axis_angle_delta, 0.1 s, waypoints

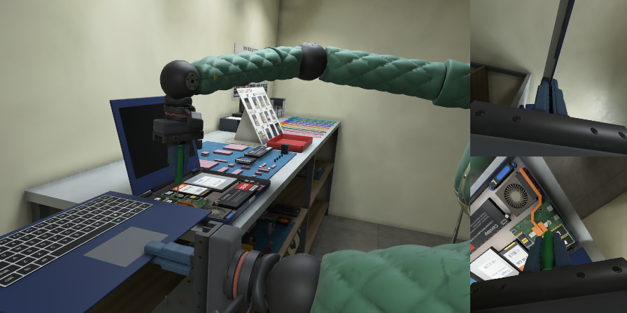R 809 292 109, 0 0 -100, 40 92 0, 17. L 654 613 89, 100 0 0, 0 0 100, 3. Base. Camera 392 999 343, 35 -91 -23, -93 -37 6

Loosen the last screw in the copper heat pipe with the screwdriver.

right position: 0.0 0.0 0.0; rotation: 0.00 0.00 -1.00 39.3; gripper: 0.0
left position: 0.0 0.0 0.1; rotation: 0.72 -0.60 -0.35 0.6; gripper: 0.0
base: 0.0 0.0 0.0
